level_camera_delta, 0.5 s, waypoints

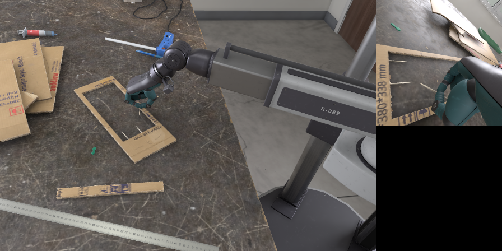R -105 685 758, 0 100 2, -100 0 7, 0, tips 17 42 104, 20 50 102, 7 33 70, -8 28 65, -17 31 57. Camera 717, 5 70 71, 100 -7 0

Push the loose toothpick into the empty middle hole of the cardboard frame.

R479500471500458501500t503518486i504485487m500500500r500500499l500500502
